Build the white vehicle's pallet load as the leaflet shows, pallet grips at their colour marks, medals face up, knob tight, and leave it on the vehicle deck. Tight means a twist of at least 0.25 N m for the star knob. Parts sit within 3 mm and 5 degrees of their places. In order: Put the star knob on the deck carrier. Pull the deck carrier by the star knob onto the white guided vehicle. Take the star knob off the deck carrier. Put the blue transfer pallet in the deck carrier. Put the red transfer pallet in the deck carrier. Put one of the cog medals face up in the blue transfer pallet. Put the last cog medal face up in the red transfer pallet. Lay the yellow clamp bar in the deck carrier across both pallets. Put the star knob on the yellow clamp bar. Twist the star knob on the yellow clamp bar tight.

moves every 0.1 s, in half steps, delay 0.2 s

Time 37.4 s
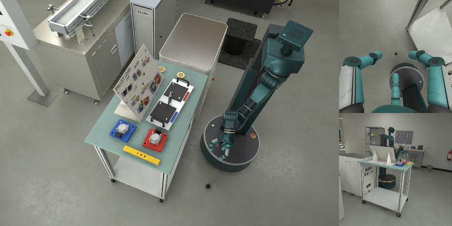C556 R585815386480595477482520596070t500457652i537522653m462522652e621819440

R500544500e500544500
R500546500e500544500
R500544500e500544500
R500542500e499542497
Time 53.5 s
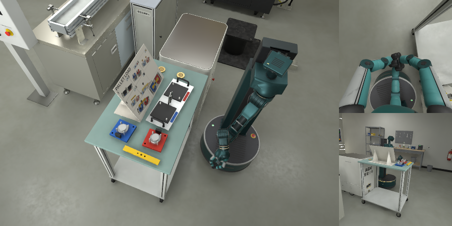C556 R591866384479594473452515586020t500484652i517510652m484509652e624868441

R500456500m508500497e502456501
R502456501m508500497e502456501
R500452500m508500497e500454500
R500452500m508500497e498454499
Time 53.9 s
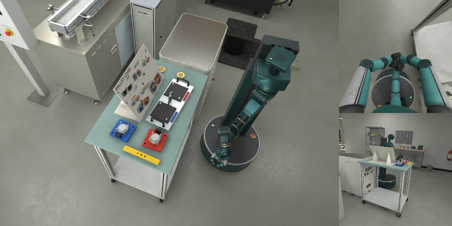C556 R591856384480594473452515586020t500484652i517510652m484509652e624858441

R500456500m508500497e500456500
R500456500m508500497e502458501
R500456500m508500497e502456501
R500454500m508500497e500454500
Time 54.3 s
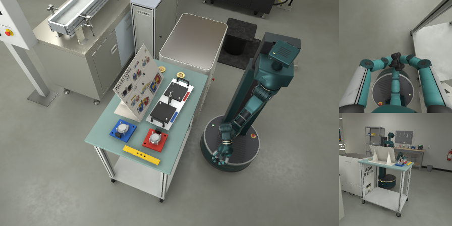C556 R591848384480594473452515586020t500484652i517510652m484509652e624849441

R500456500m508500497e500456500
R500454500m508500497e500456500
R500454500m508500497e500456500
R500454500m508500497e500454500
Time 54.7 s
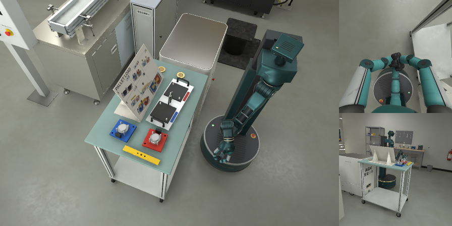C556 R591838384480594473452515586020t500484652i517510652m484509652e624840441

R500456500m508500497e502456501
R500456500m508500497e502456501
R500456500m508500497e502456501
R500458500m508500497e503458502
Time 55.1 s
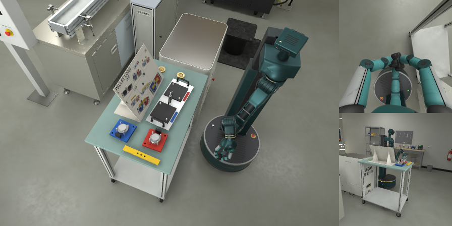C556 R591829384479594473452515586020t500484652i517510652m484509652e624831441

R502464501m508500497e506460506
R502472501m508500497e506468506
R500478500m508500497e503478502
R500486500m508500497e500486500
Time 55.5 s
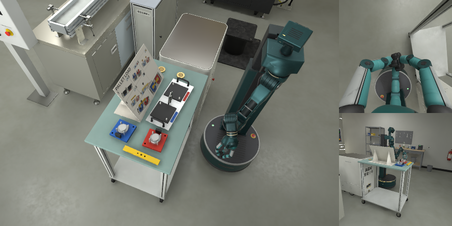C556 R591821384480594473452515586020t500484652i517510652m484509652e624822442

Rm508500497
R500496500m508500497
Rm508500497
Rm508500497
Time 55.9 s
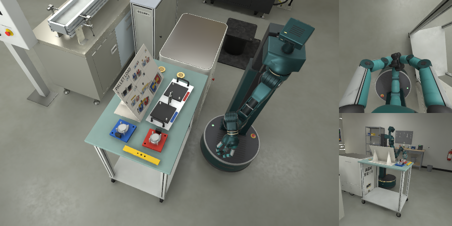C556 R591818384480594473452515586020t500484652i517510652m484509652e625819442

Rm508500497
Rm508500497
R500494500m508500497
R500480500m508500497e500482500
R500464500m508500497e502464501
R500452500m508500497e500452500
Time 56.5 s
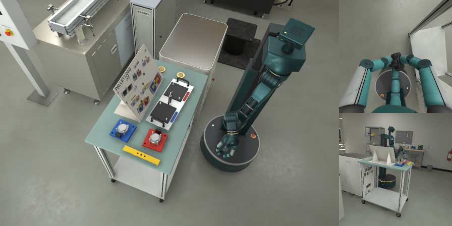C556 R591817384480594473452515586020t500484652i517510652m484509652e625818442

R500444500m508500497e496450495
R500444500m508500497e494450494
R500450500m508500497e497454498
R500458500m508500497e502458501
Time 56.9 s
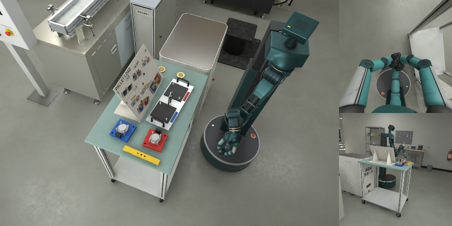C556 R591809384480594473452515586020t500484652i517510652m484509652e624810441

R500456500m508500497e500456500
R500454500m508500497e500456500
R502456501m508500497e500456500
R500456500m508500497e502456501
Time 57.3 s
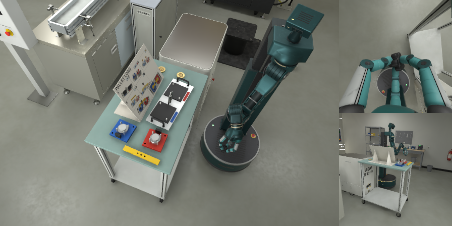C556 R591799384479594473452515586020t500484652i517510652m484509652e624800441

R500460500m508500497e502458504
R500468500m508500497e508462507
R502482501m508500497e506478506
Rm508500497
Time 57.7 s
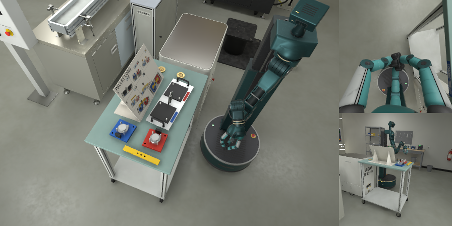C556 R591790384479594473452515586020t500484652i517510652m484509652e624791441

R500500500m508500497
Rm508500497
Rm508500497
Rm508500497
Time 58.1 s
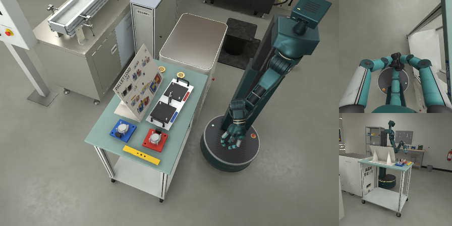C556 R591788384480594473452515586020t500484652i517510652m484509652e625789442

R488502509500502500500m508500497
R469506521502506501500m508500497
R445514537503512502500m508500497
R426518549505514503500m508500497
R414520558507514504500m508500497
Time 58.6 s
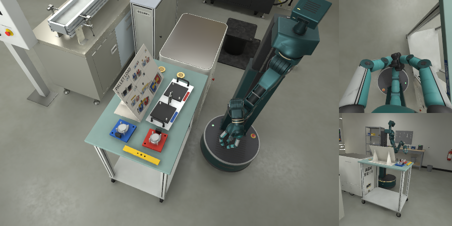C556 R588789386479594473453514587020t500484652i517510652m484509652e624789443

R412520562507514504500m508500497
R411520563507514504500m508500497
R411520563508512507500m508500497
R413520564509512512500m508500497
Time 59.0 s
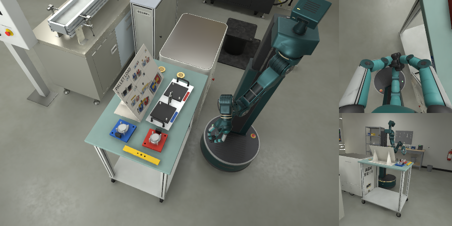C556 R572793398475595480462510592020t500484652i517510652m484509652e619788449

R416522564512514519500m508500497
R424520557514516527500m508500497
R436520548517514531500m508500497
R449520539517514534500m508500497
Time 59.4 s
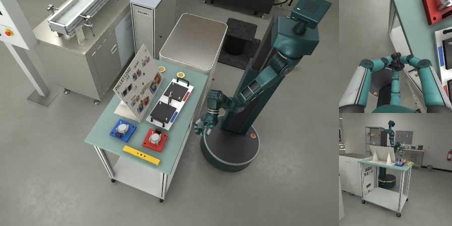C556 R554798411466593488470501595020t500484652i517510652m484509652e615787454

R457520533517514534500m508500497
R463520527517512534500m508500497
R469520525519512535500m508500497
R472522523519512535500m508500497
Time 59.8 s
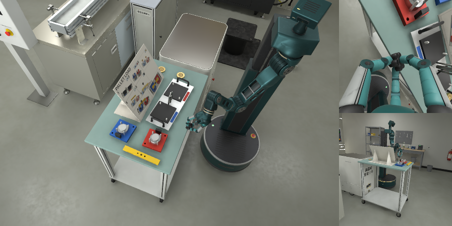C556 R542802421447584503481485597020t500484652i517510652m484509652e619790456

R474520520519512535500m508500497
R475522518517510534500m508500497
R475522518517510534500m508500497
R478524517518510532500m508500497
